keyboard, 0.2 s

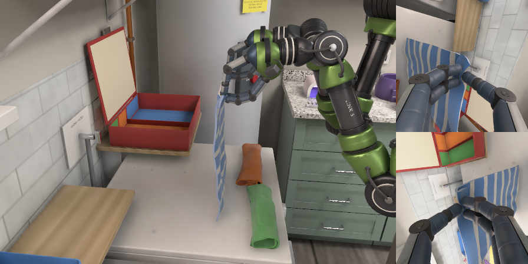R 97 259 961, -69 71 16, 69 71 -15, 0, tips 0 -8 143, 12 8 145, -12 8 145. L 72 259 769, -71 71 3, -71 -71 3, 0, tips 0 9 143, 12 -9 144, -12 -9 144. Base. Camera 628, 0 42 91, 100 -1 0

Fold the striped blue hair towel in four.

R> a2 f5 s1 L> a3 f5 s2 x1
